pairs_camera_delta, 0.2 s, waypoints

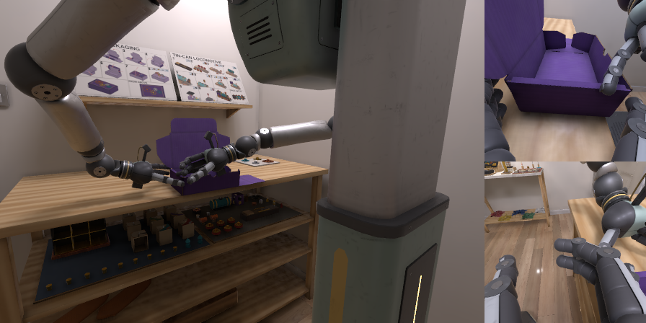R -180 37 729, -83 38 -41, -50 -19 85, 57, tips 0 -78 144, 23 -4 138, 0 -4 137, -23 84 142. L -246 60 850, 80 20 56, 54 16 -83, 126, tips 0 89 137, 23 -87 138, 0 -87 138, -23 -86 138. Base. Camera 1059, 1 -98 -18

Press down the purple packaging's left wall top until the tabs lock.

R: position x=+1 y=+5 z=-1 rotation rx=-1.5 ry=+0.2 rz=-1.0 grip=-1 thumb thumb_x=+0 thumb_y=+0 thumb_z=+0 index index_x=+0 index_y=-1 index_z=-1 middle middle_x=+0 middle_y=+0 middle_z=+0 ring ring_x=+0 ring_y=-7 ring_z=+3 | L: position x=+3 y=+0 z=+1 rotation rx=-0.6 ry=-1.4 rz=-0.7 thumb thumb_x=+0 thumb_y=+0 thumb_z=+0 index index_x=+0 index_y=+0 index_z=+0 middle middle_x=+0 middle_y=+0 middle_z=+1 ring ring_x=+0 ring_y=+0 ring_z=+0 | base forward=+0 left=+0 turn_left=+0.0
